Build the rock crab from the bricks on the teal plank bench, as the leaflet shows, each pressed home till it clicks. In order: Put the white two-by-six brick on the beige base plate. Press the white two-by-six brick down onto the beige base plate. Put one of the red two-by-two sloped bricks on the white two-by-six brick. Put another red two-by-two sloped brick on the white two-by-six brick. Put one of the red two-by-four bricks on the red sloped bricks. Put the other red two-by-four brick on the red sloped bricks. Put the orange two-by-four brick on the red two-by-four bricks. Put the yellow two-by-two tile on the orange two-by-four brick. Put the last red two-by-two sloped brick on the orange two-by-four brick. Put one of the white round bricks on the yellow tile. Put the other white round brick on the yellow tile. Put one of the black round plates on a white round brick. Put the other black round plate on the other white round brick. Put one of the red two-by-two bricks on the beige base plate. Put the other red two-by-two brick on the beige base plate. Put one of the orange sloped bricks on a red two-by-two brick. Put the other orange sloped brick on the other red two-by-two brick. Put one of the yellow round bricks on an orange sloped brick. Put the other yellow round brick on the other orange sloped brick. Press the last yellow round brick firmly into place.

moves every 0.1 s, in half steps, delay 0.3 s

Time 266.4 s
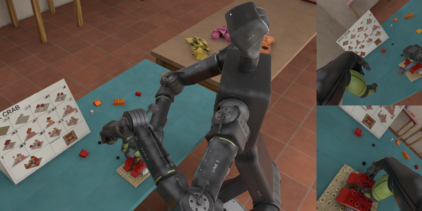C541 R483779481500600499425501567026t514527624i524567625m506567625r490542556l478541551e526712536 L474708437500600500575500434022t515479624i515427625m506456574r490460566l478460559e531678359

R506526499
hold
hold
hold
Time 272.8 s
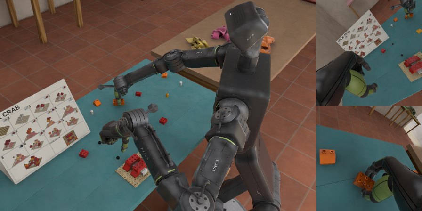C541 R456786590501600500484500599032t515522624i524569626m506570625r490540566l479539559e530704570 L474708437500600500575500434022t515479624i515427625m506456574r490460566l478460559e531677359

Rt501514497i499494498m500496498r500500499l500500499
R504498498t503527492i498490496m500492496r500500497l500500497
R506494490498496501500t504533488i498485494m499487494
R510490477501492502500t504530489r500500497
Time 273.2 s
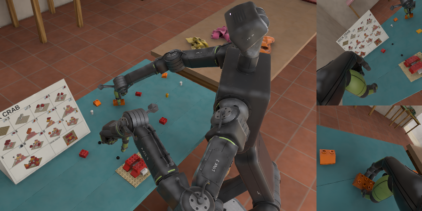C541 R456786590501600500484500599029t514521625i524565626m506566625r490540566l479539559e530704570 L474708437500600500575500434022t515479624i515427625m506456574r490460566l478460559e531677359

R516484453501482502500t503530490i498483494m499485494r500500497l501501498
R521480431500470500500l501501498e520492539
R527474412500458500500r500500497l501501498
R530472397500448500500r500500497l500500498
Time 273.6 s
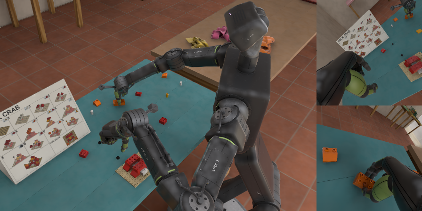C541 R457785586500600501479499598026t515525624i524566625m506566625r490540562l479539556e532702575 L474708437500600500575500434022t515479624i515427625m506456574r490460566l478460559e531677359

R531470390500440500500
R532470389499436498500r500501497l500500498
R532470389499432498500
R532472391499430498500
